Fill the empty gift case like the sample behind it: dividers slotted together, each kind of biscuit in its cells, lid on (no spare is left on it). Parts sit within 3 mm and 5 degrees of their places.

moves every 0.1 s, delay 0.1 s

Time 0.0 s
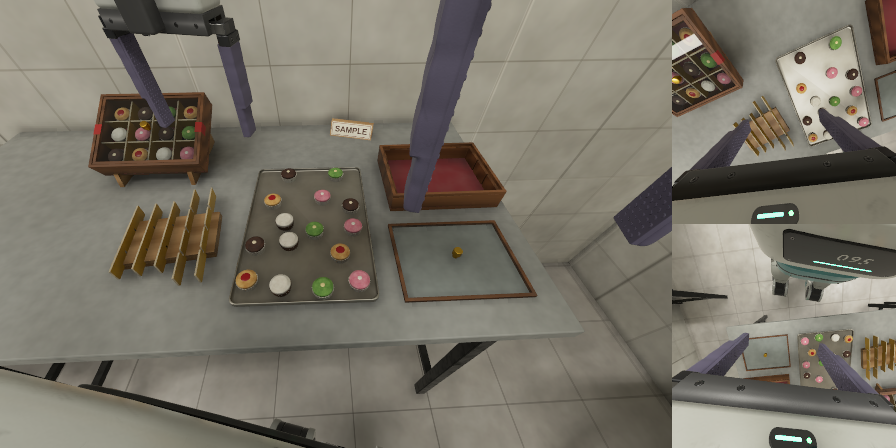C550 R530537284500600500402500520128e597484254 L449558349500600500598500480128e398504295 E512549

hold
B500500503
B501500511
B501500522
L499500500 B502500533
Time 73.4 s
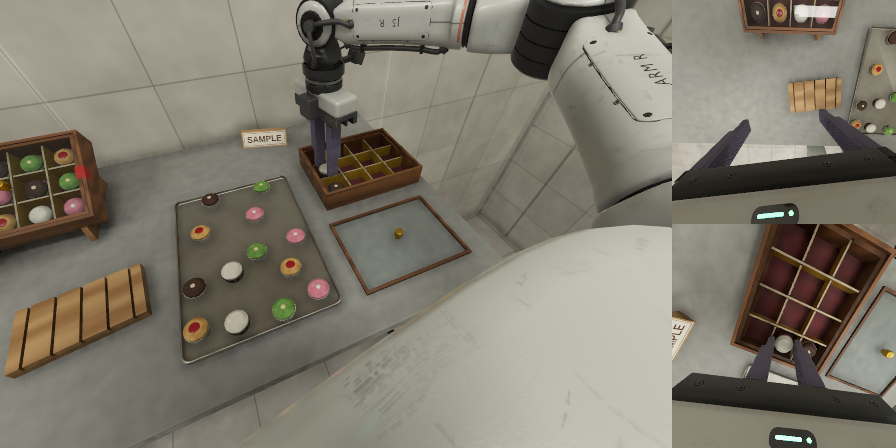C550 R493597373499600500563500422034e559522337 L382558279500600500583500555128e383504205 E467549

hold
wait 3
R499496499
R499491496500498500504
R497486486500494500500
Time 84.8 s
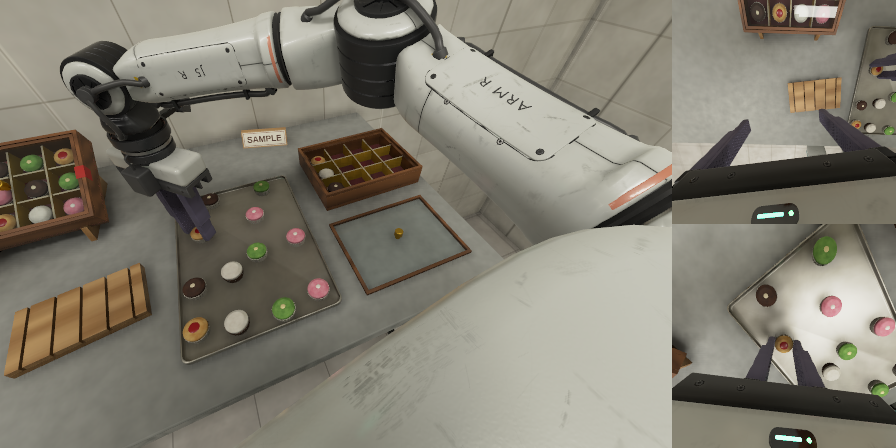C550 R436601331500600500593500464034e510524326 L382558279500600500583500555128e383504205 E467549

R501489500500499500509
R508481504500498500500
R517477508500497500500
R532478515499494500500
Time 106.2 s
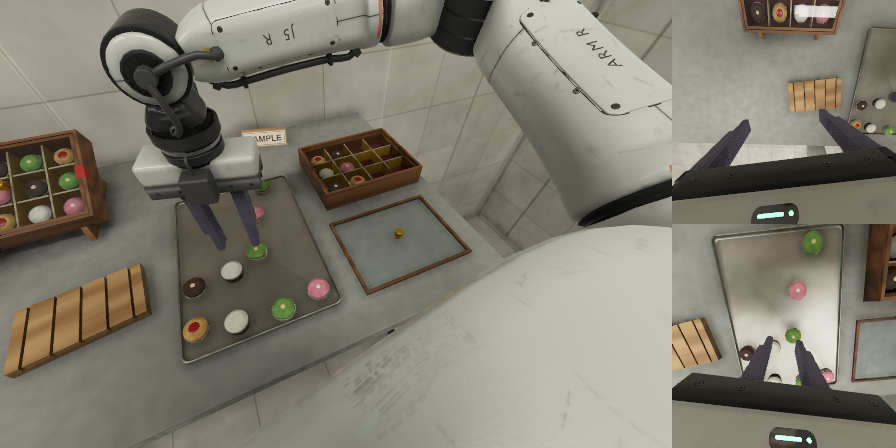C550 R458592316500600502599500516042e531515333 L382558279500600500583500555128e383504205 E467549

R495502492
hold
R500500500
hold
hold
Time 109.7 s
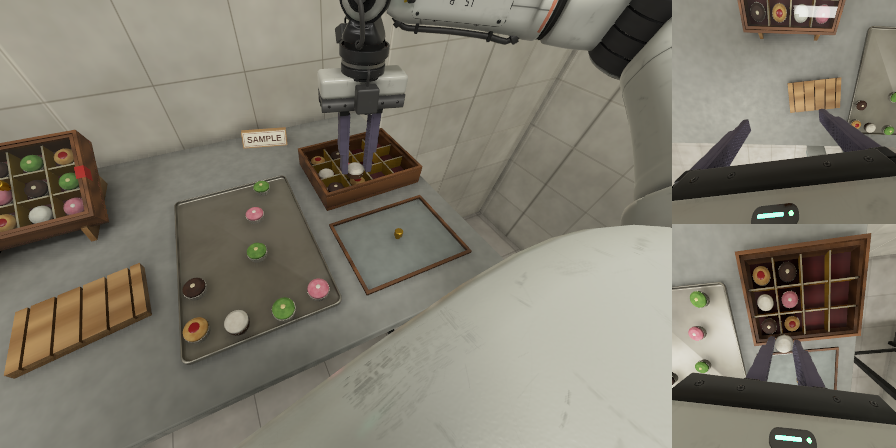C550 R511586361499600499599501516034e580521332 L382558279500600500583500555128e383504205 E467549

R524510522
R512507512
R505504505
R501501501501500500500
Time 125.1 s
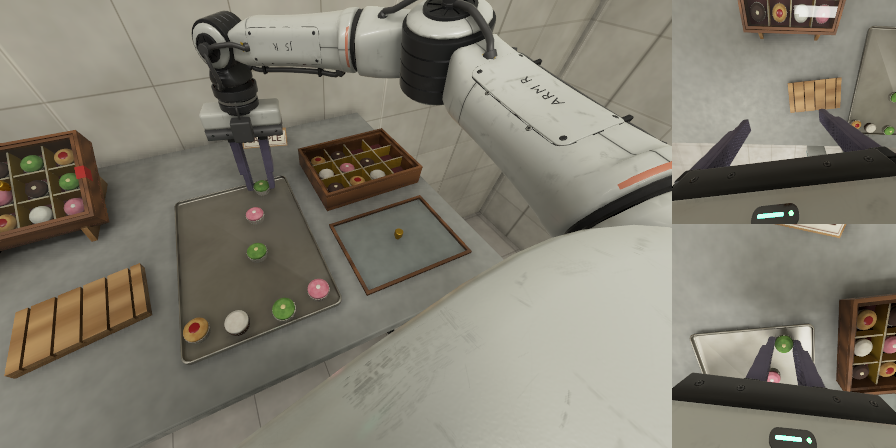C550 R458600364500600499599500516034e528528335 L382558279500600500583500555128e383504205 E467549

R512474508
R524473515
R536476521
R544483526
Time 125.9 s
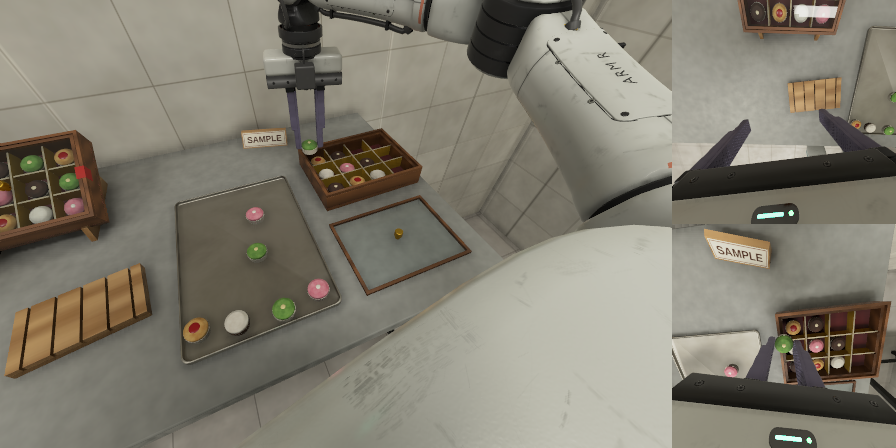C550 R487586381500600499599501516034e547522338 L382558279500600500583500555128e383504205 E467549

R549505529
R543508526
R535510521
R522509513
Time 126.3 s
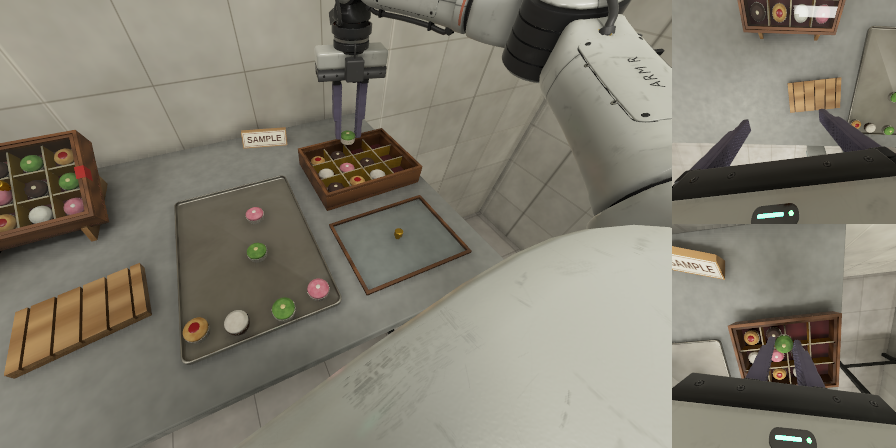C550 R507588393500600500599500516034e558523338 L382558279500600500583500555128e383504205 E467549

R512507507
hold
hold
hold
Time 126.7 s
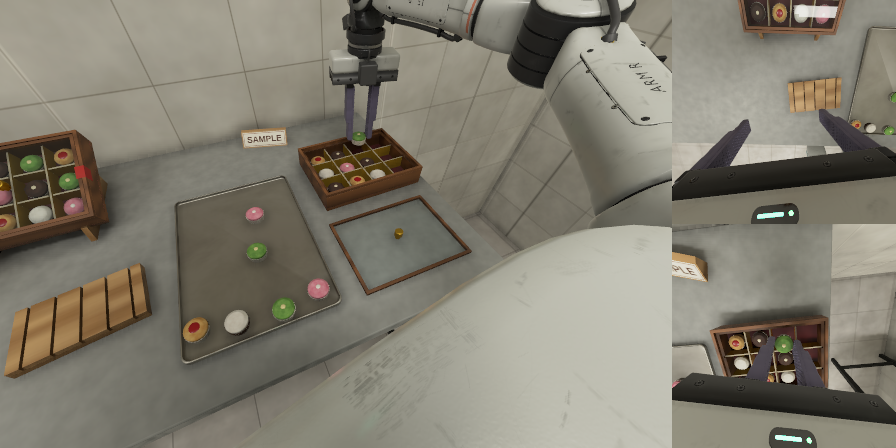C550 R512590396500600500599500516034e560525338 L382558279500600500583500555128e383504205 E467549

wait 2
R500503500
R500506500
R500511500500501500500
R500514500
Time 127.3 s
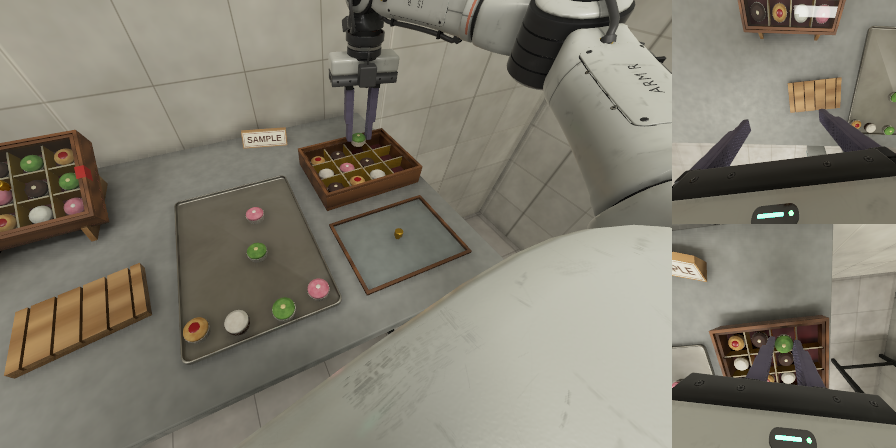C550 R512592396500600500599500516034e560526338 L382558279500600500583500555128e383504205 E467549

R500513500
R500509500500500501503
hold
hold
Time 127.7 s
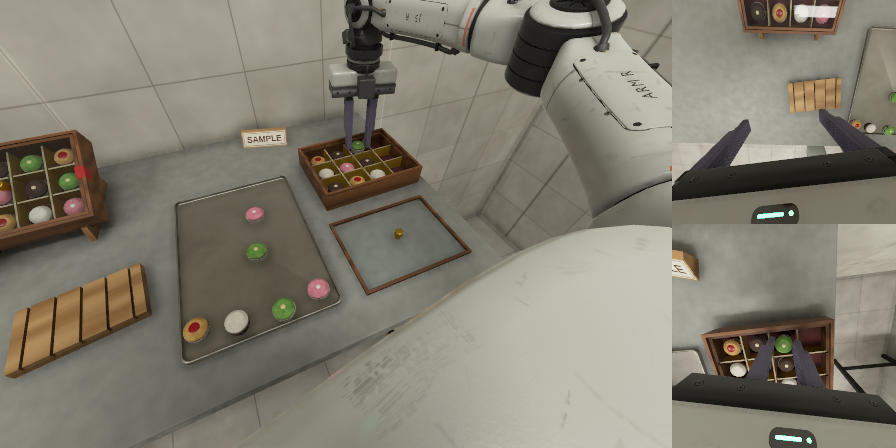C550 R512597396500600500599500516034e561528338 L382558279500600500583500555128e383504205 E467549

R499500500
hold
hold
hold
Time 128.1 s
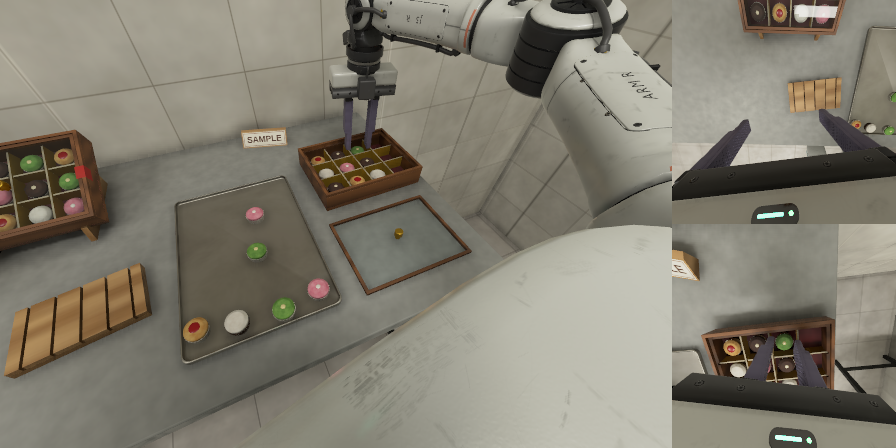C550 R512597396499600500599501516037e561528338 L382558279500600500583500555128e383504205 E467549

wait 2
R499495499
R497491497
R490486490500502500500
R481484482500503500505
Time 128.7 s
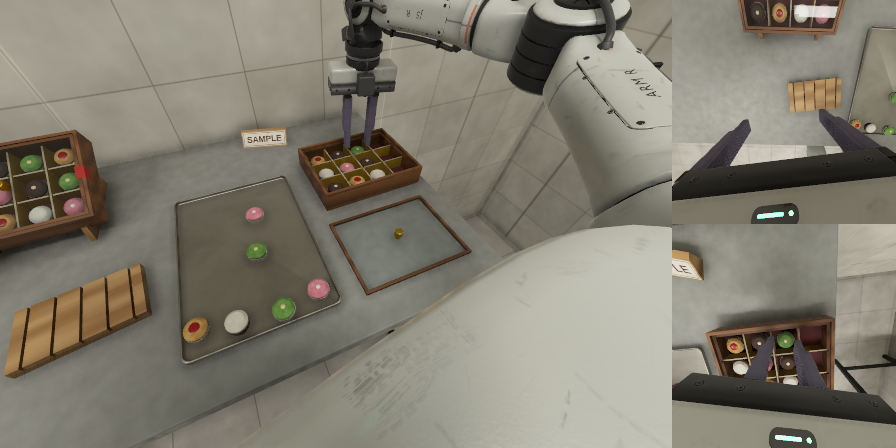C550 R511594395500600500599500515037e561527338 L382558279500600500583500555128e383504205 E467549

R470486471500504500500
R461489463500505499500e489488499
R457493458499506499500e484489499
R456496457499506500500e483492499
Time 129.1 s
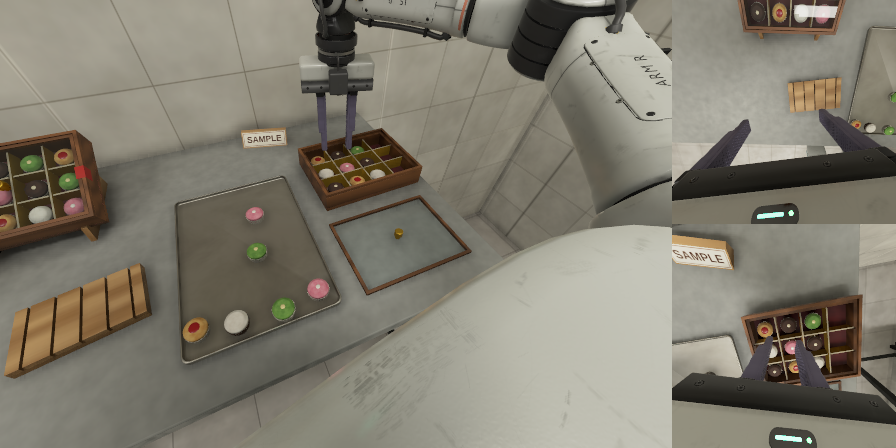C550 R496589381500600501600500508042e559523338 L382558279500600500583500555128e383504205 E467549

R457500457499506500500e480494499
R456501457500507500500
R456504458500507500500
R457507459499506501500
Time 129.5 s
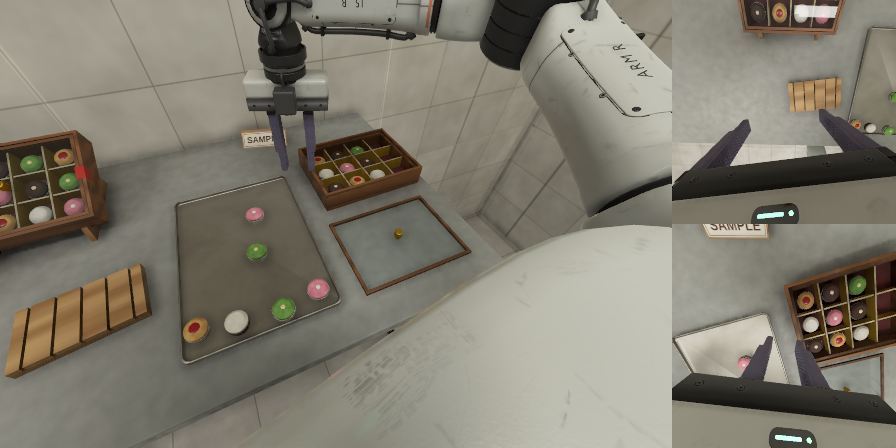C550 R477589362501600501600499498042e549520337 L382558279500600500583500555128e383504205 E467549

R461510461499505501500
R465511466500505500500
R475509475500504500500
R485505485
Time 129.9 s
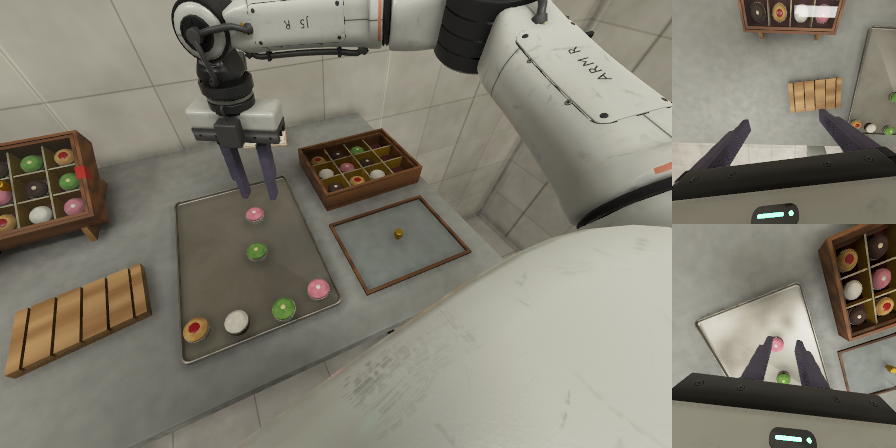C550 R461593346501600500600499491042e536520335 L382558279500600500583500555128e383504205 E467549

R493502494
hold
hold
hold
hold
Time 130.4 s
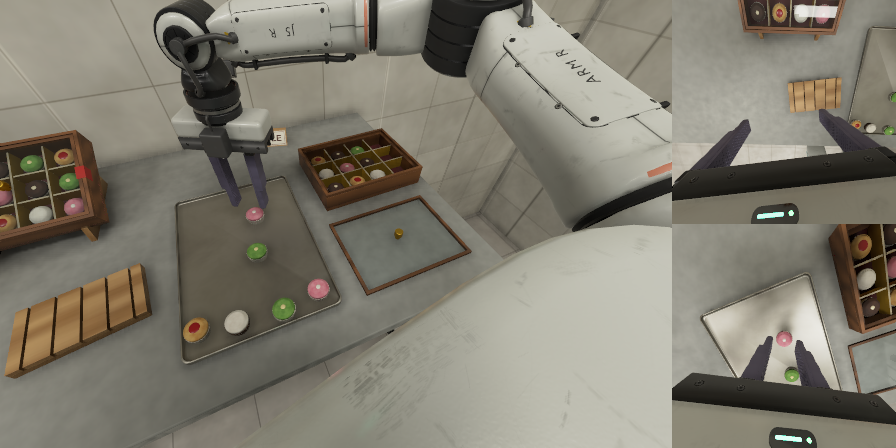C550 R458594343500600500599500490042e532520335 L382558279500600500583500555128e383504205 E467549

hold
hold
R501500500
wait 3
R500504500
R500508500
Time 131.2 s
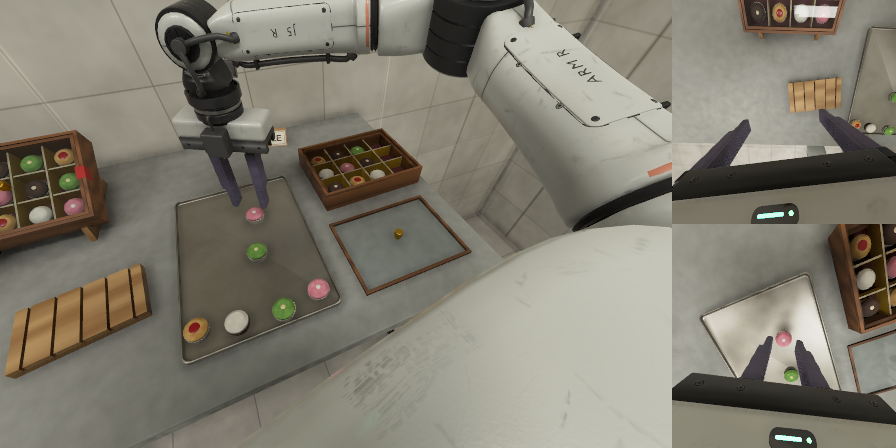C550 R459594343500600500599500490042e533520335 L382558279500600500583500555128e383504205 E467549

R501514500
R501518499500501500497
R500516499
R499510500500500501500
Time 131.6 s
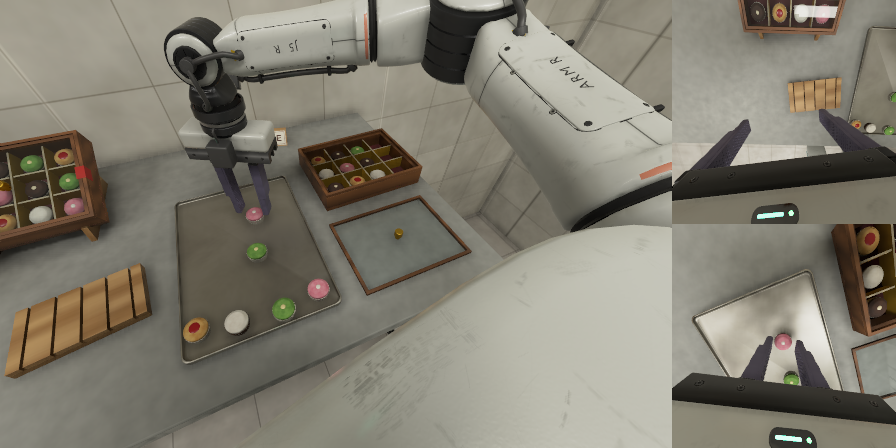C550 R459600343501600500599499489042e533523335 L382558279500600500583500555128e383504205 E467549

R500505500
R500502500500500500497
R500500500
R500500500500500500497
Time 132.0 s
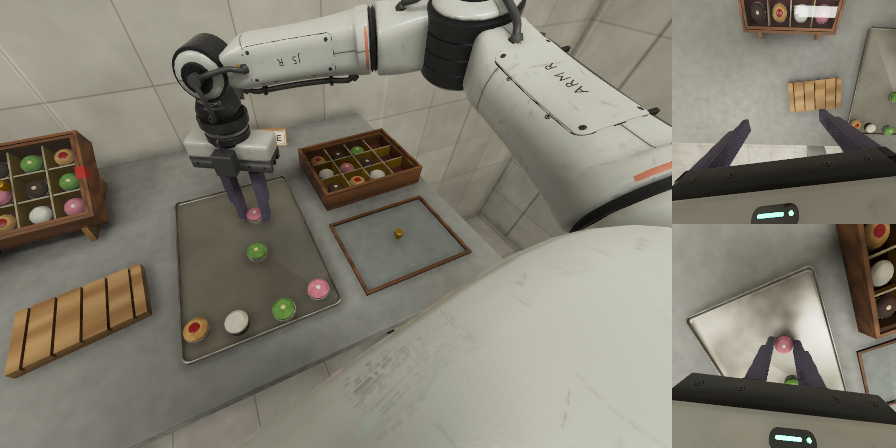C550 R459602343500600500599500489036e533524336 L382558279500600500583500555128e383504205 E467549

hold
hold
hold
R500494500
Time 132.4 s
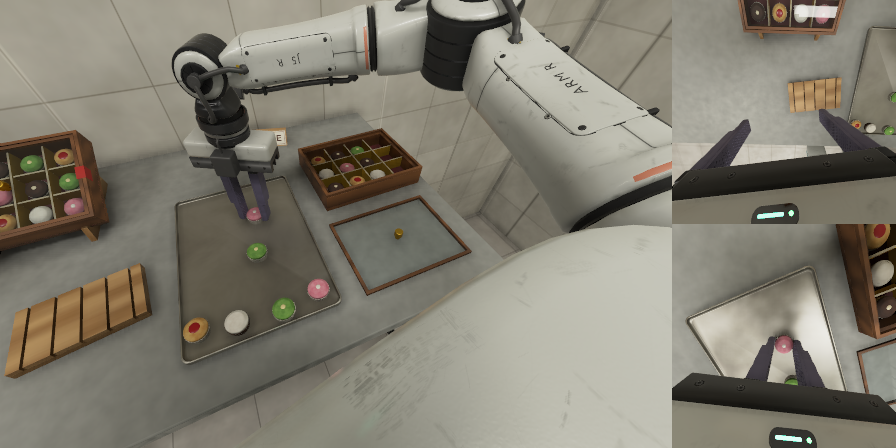C550 R459602343500600500599500489034e533524336 L382558279500600500583500555128e383504205 E467549

R501488501
R508480503
R517475507500502500500
R530473514500503500500e530484501
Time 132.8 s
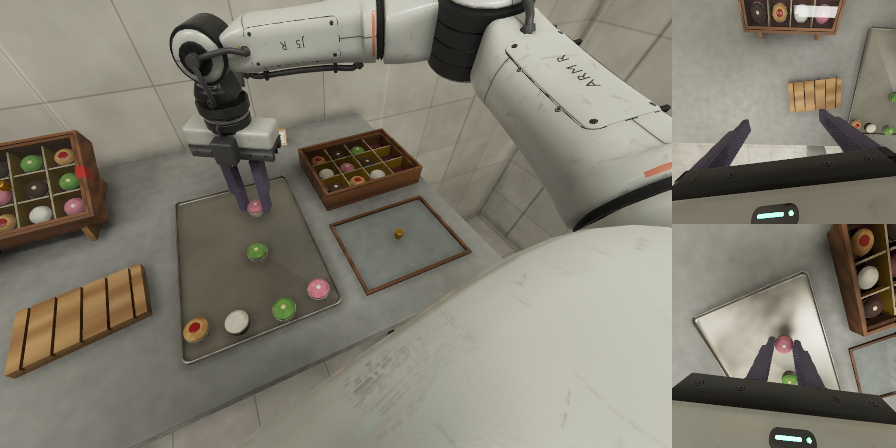C550 R461596344500600500599500489034e535522336 L382558279500600500583500555128e383504205 E467549

R542476519499504500500
R551482522499505500500
R556488525500505499500
R558494526500505499500
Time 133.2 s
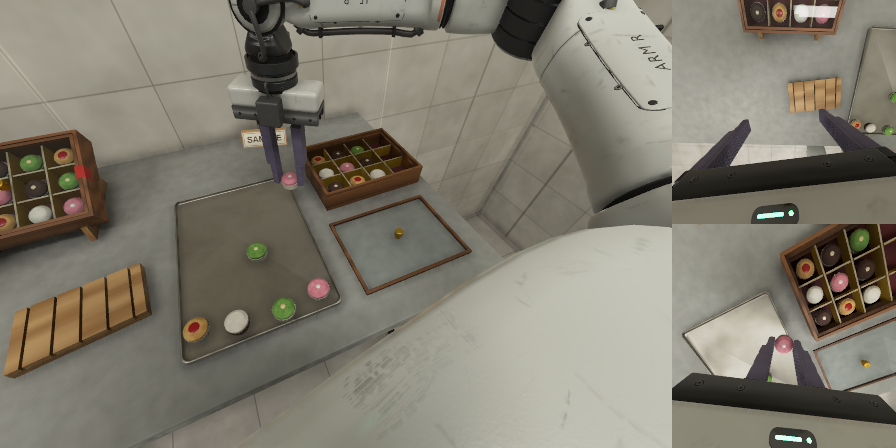C550 R480586353499600500598501482034e551517336 L382558279500600500583500555128e383504205 E467549

R558497526500506499500
R559501526500506499500
R558502526500506499500
R558504526500506499500e537508489
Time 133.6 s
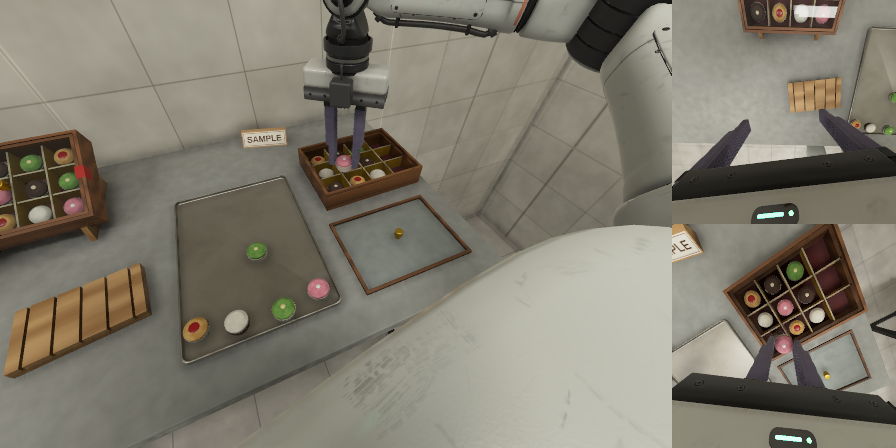C550 R506586364500600500596500474034e573520334 L382558279500600500583500555128e383504205 E467549

R557506526500505499500e533507488
R550509522500504500500
R540510518500504500500
R526509512500503499500
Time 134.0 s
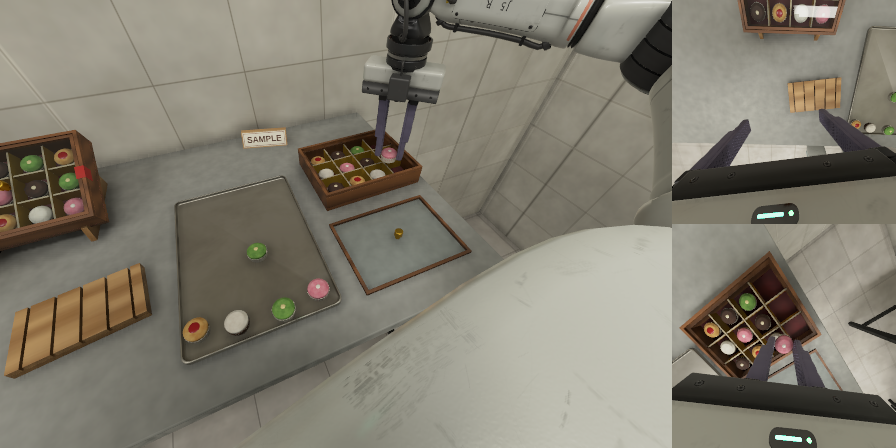C550 R529589375499600500594501466034e588524329 L382558279500600500583500555128e383504205 E467549

R514506506
R505503502
hold
hold
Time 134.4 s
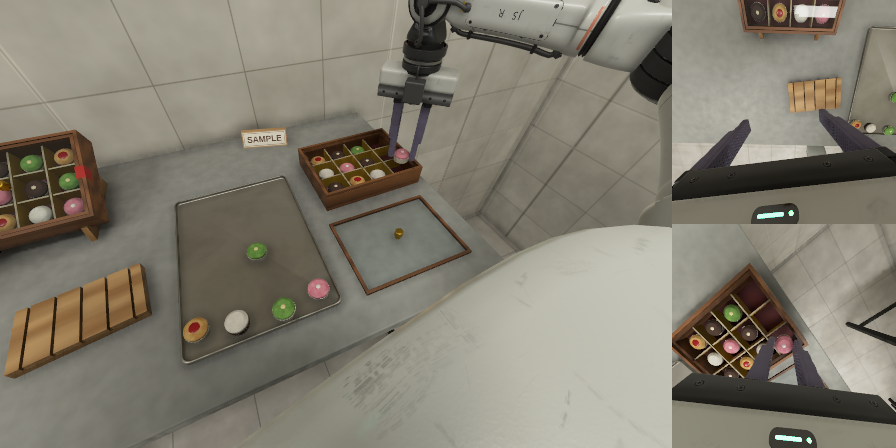C550 R535591377500600500594500465034e591526328 L382558279500600500583500555128e383504205 E467549

hold
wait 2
R499502500
R499505500
R499509500
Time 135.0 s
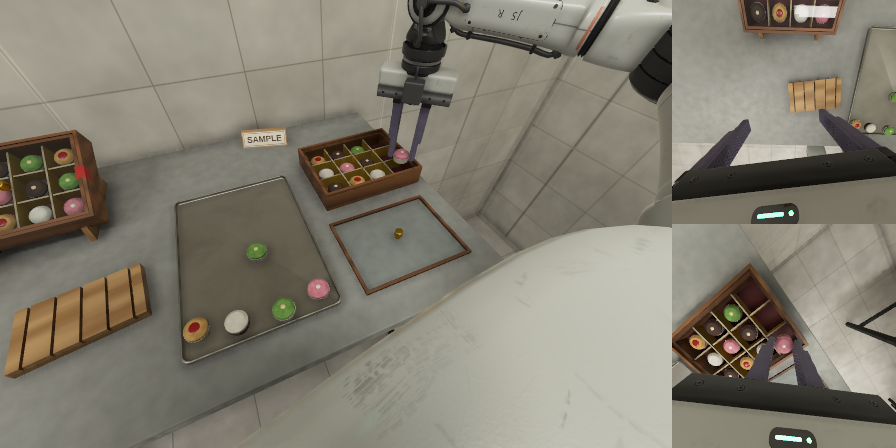C550 R534591377500600500594500465034e591526328 L382558279500600500583500555128e383504205 E467549

R499511500
R499509500501501500500
R499506500501501500503
R499503500
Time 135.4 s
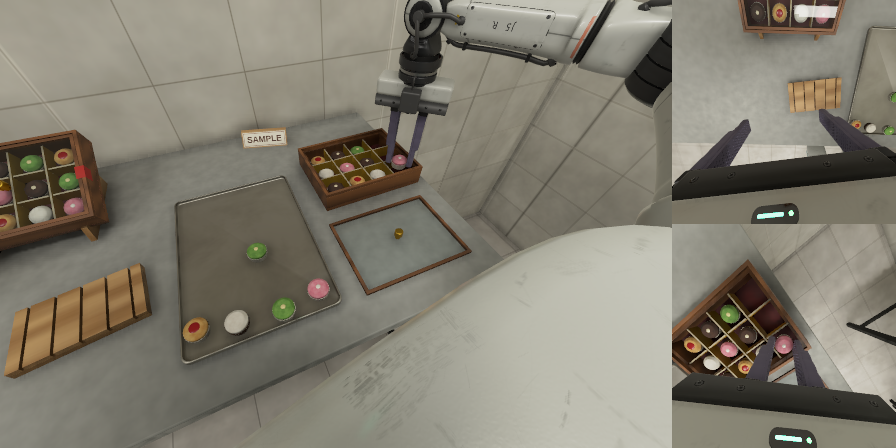C550 R534595377500600500593500464034e591527328 L382558279500600500583500555128e383504205 E467549

hold
hold
hold
hold
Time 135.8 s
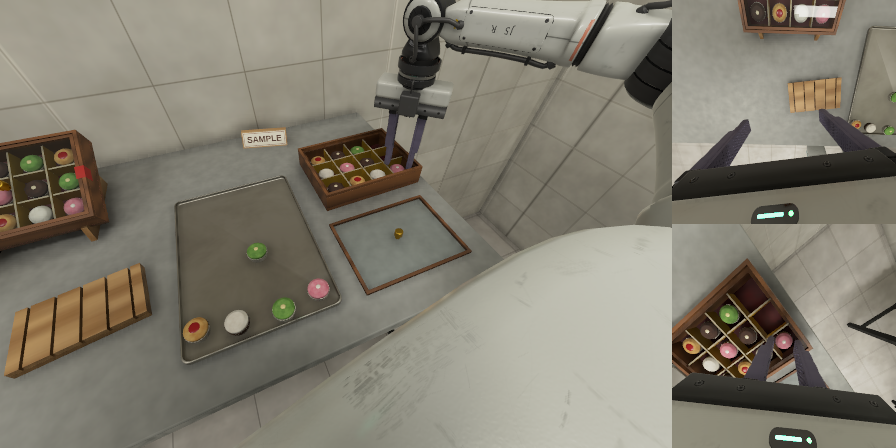C550 R534596377500600501593500464037e591527328 L382558279500600500583500555128e383504205 E467549

hold
R500496499
R497491497500500500505
R488486491500499500500
R478485483499497500500
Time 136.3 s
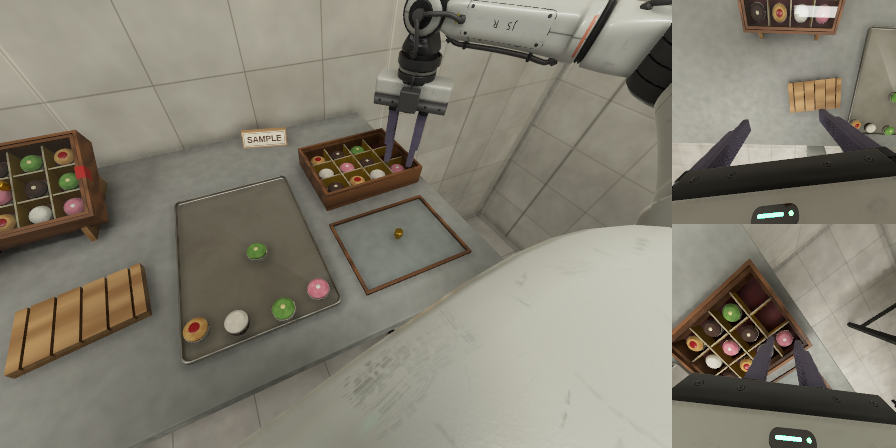C550 R533593376500600501593500464037e591527328 L382558279500600500583500555128e383504205 E467549

R467487473499496500500e489490504
R458491466500495500500e483487506
R453494462500495500500
R451496461499495501500
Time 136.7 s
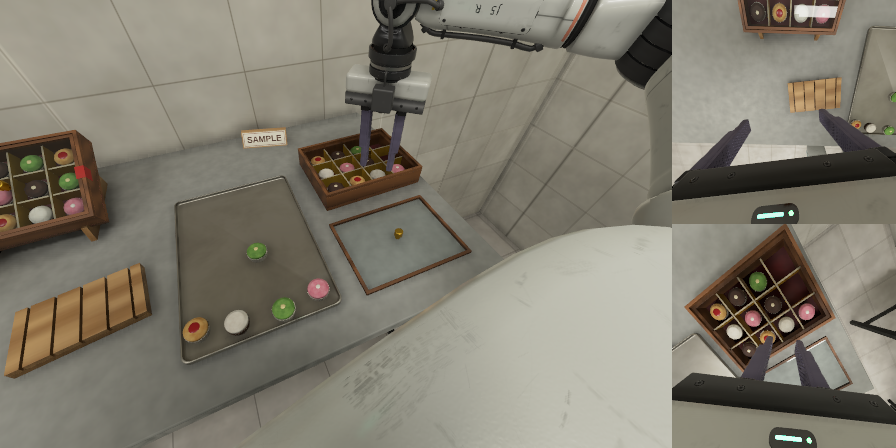C550 R517588364500600501595500470042e586523330 L382558279500600500583500555128e383504205 E467549

R452499461499495501500
R452500462500495500500
R452502462500495500500e460490508
R451503461499495501500e458491506
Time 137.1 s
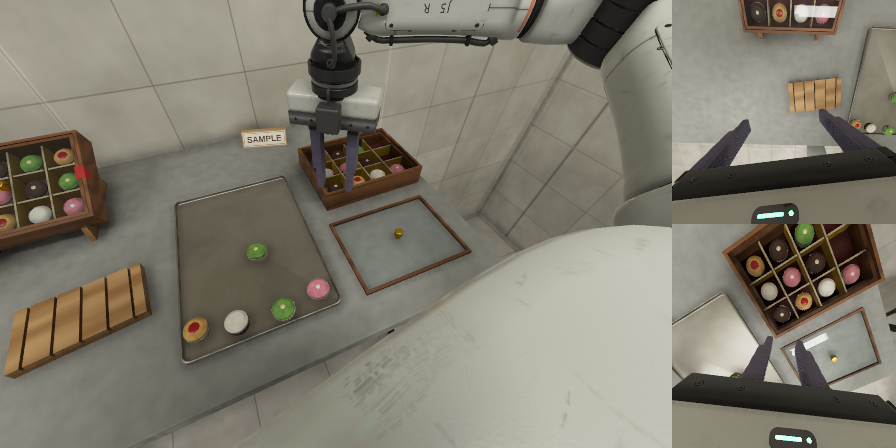C550 R496588347500600501597500478042e572519334 L382558279500600500583500555128e383504205 E467549

R452505461499495501500e456493504
R453507462499495501500e452494501
R456507465499495501500e455497499
R461507469500495501500
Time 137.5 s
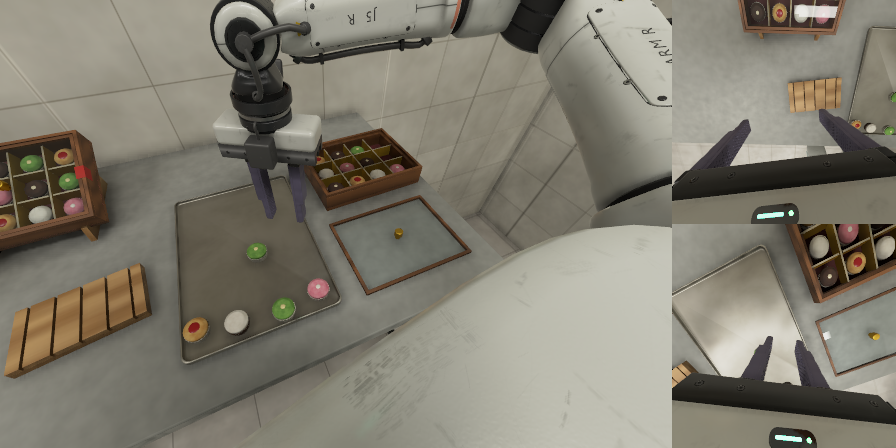C550 R475590330500600500599500485042e552515336 L382558279500600500583500555128e383504205 E467549

R472506477
R483504487500498501500
R492502494
hold
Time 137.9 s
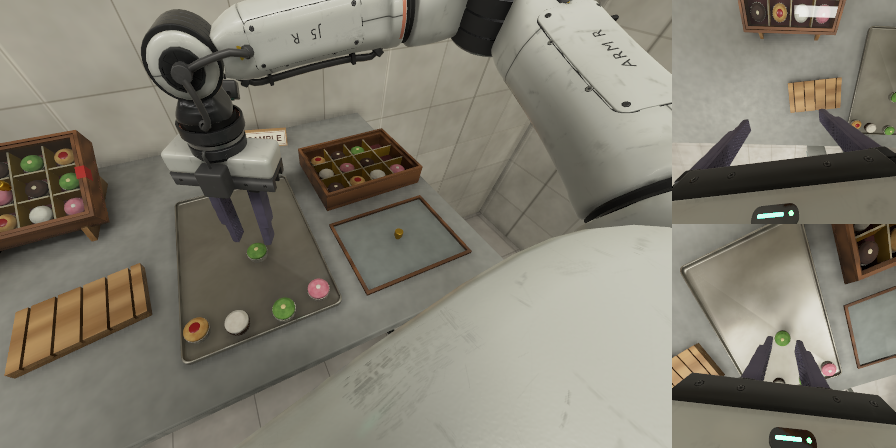C550 R464593321500600500599500490042e538515335 L382558279500600500583500555128e383504205 E467549

hold
hold
hold
R500503501
R500508500
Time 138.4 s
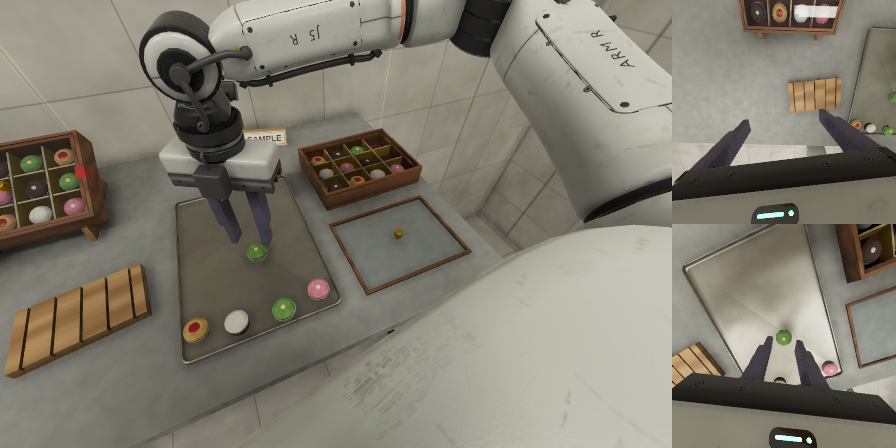C550 R464593321499600500599501490042e538516335 L382558279500600500583500555128e383504205 E467549

R500515500500500499500
R500519500500500499497
R499516500
R500511500
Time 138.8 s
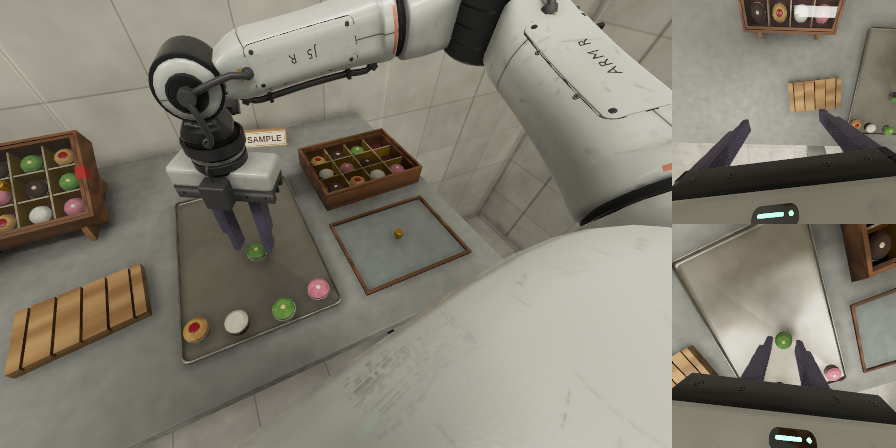C550 R464598321500600500599500490042e537518335 L382558279500600500583500555128e383504205 E467549

hold
R500502500500501500496
hold
R500500500500500500497
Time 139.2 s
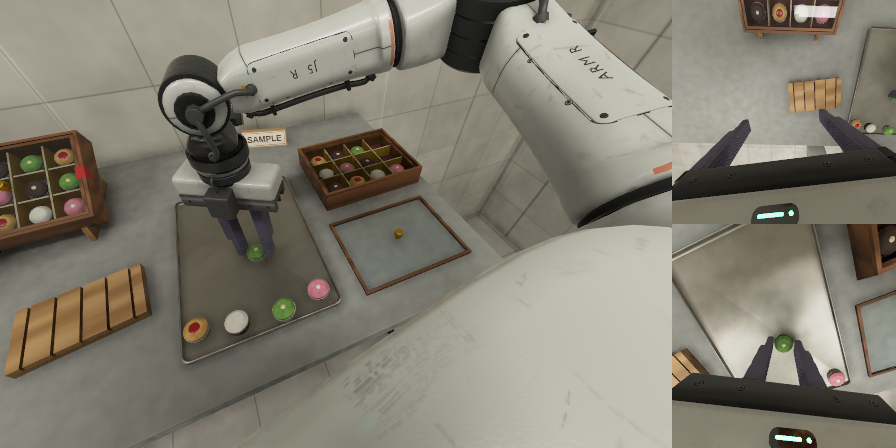C550 R464601321500600500599500489038e536520335 L382558279500600500583500555128e383504205 E467549

hold
R500499501500500500497
hold
R500500500
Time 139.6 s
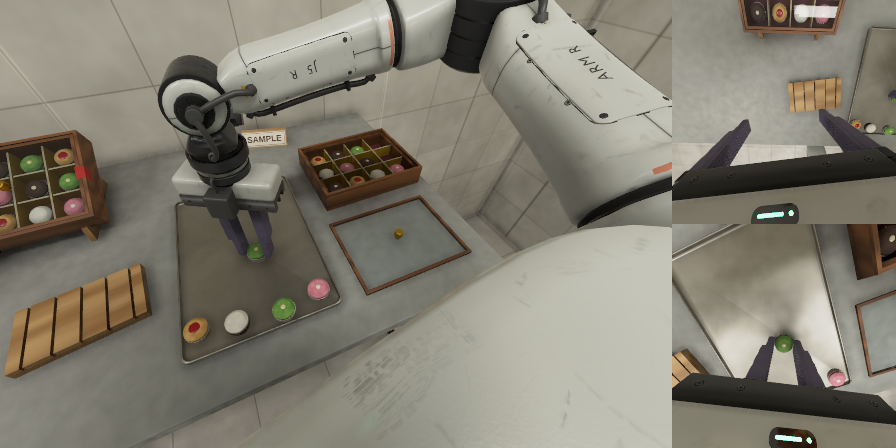C550 R464601321500600500599500489034e536520335 L382558279500600500583500555128e383504205 E467549

R500500500500500500496
R500500500500500500509
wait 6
R500495500
R501489501
R506482506500502500500
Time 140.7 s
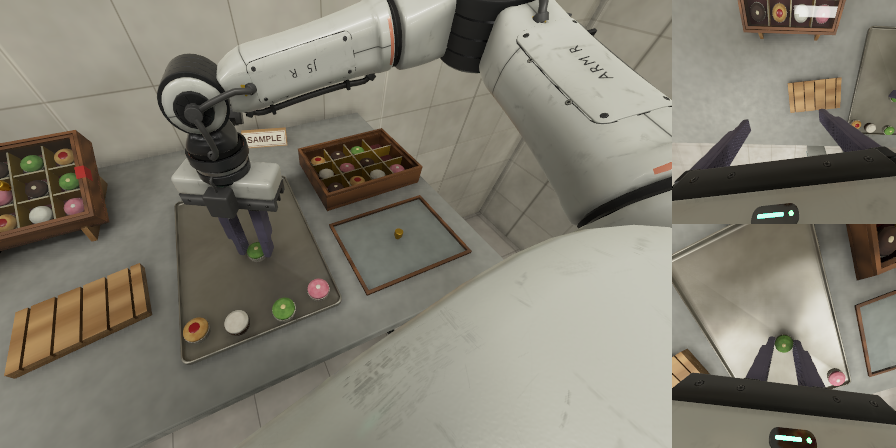C550 R464600321500600500599500489034e536519335 L382558279500600500583500555128e383504205 E467549

R513477513500504500500
R523477524500508500500
R532480533500511500500
R538484539500513499500
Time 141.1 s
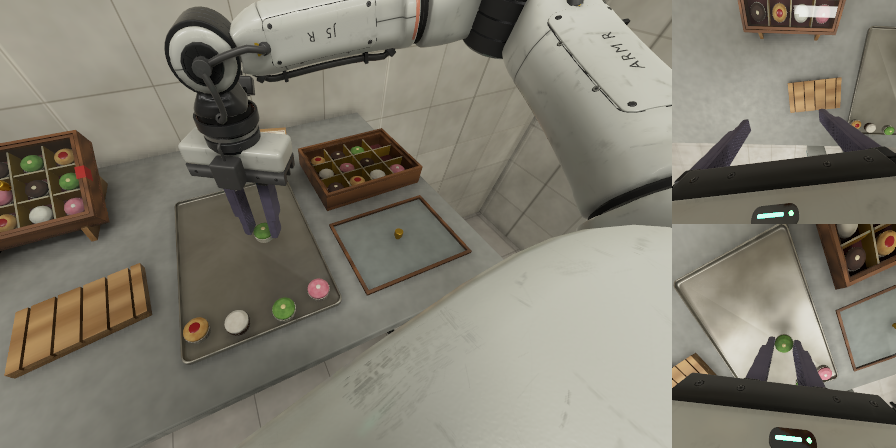C550 R470592327500600500598500482034e544516336 L382558279500600500583500555128e383504205 E467549

R541487543500514499500
R542490544500514500500e538500497
R543494545500514500500
R543497545501515499500
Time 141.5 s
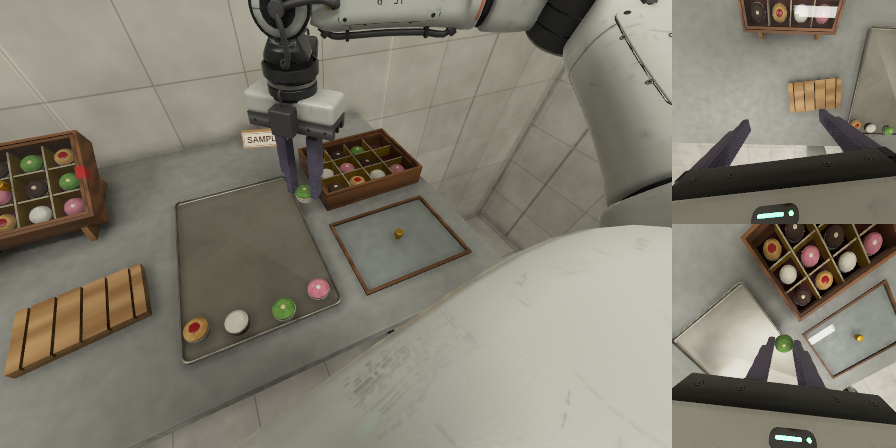C550 R487586345499600499593500463034e562516335 L382558279500600500583500555128e383504205 E467549

R543500545501515499500
R542502544501514499500
R542503544500514499500
R542505545501515500500
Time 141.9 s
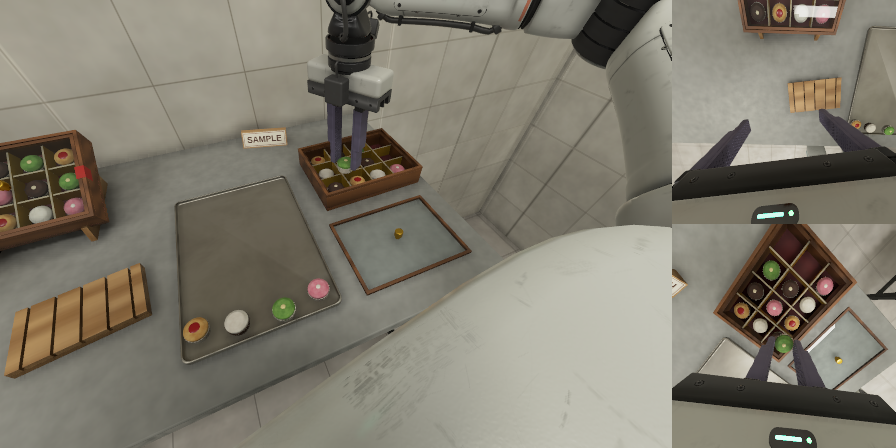C550 R506585365500600499582500443034e574519334 L382558279500600500583500555128e383504205 E467549

R542507544501515500500e511504497
R537508538501512499500
R529508531501510499500
R518508520501507499500
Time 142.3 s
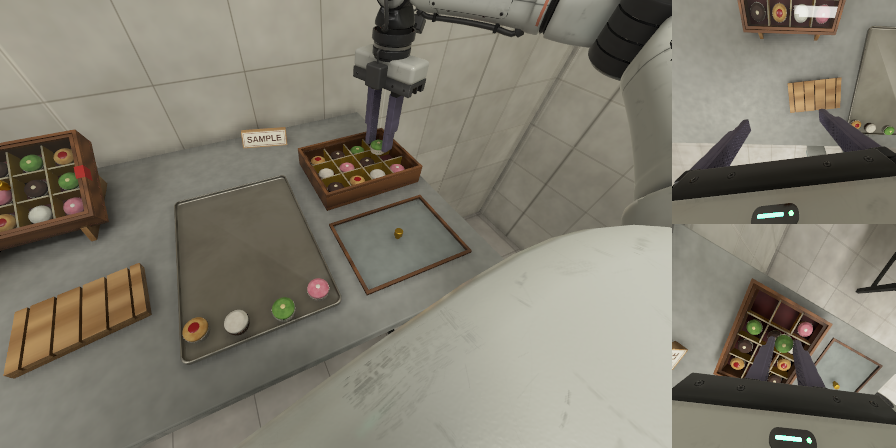C550 R524588383500600499568500427034e579521333 L382558279500600500583500555128e383504205 E467549

R509506510501503500500
R503503503
hold
R499500500
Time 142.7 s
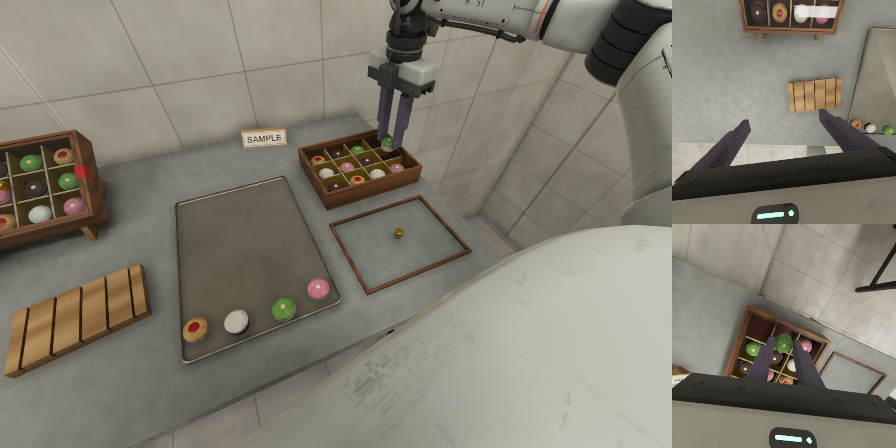C550 R529590389500600500563500423034e579523333 L382558279500600500583500555128e383504205 E467549

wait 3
R500500500
R500501500
R500503500
R500506500
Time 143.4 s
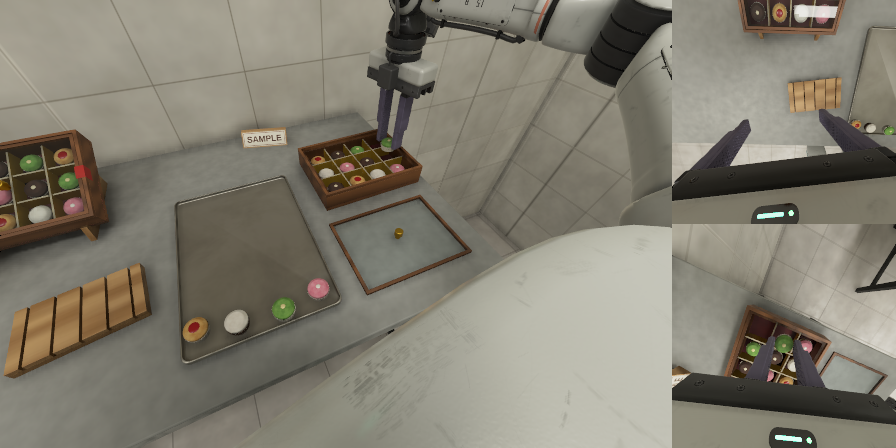C550 R529591389500600500564500423034e579523333 L382558279500600500583500555128e383504205 E467549

R500510500500501500500
R499514500
R499512500
R500508500500500500510
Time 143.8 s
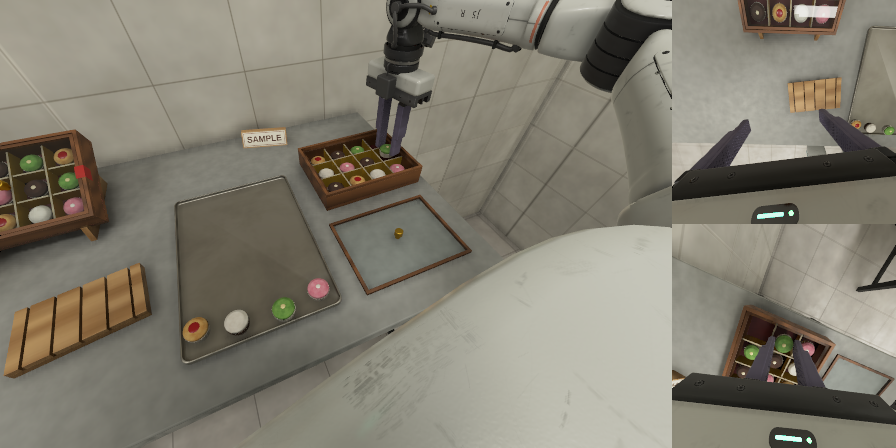C550 R529595389500600500563500422034e579525333 L382558279500600500583500555128e383504205 E467549

R500504500
hold
hold
hold
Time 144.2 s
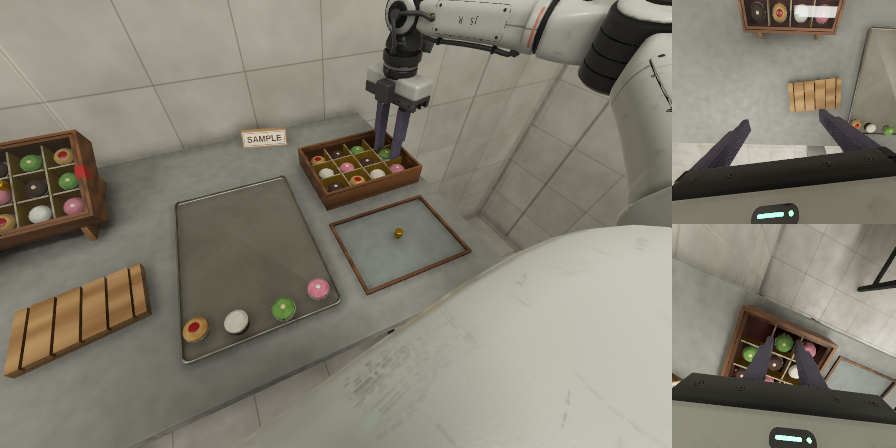C550 R529597389500600500563500422044e579525334 L382558279500600500583500555128e383504205 E467549

R500500500500500500497
hold
hold
R500500500500500500496
hold
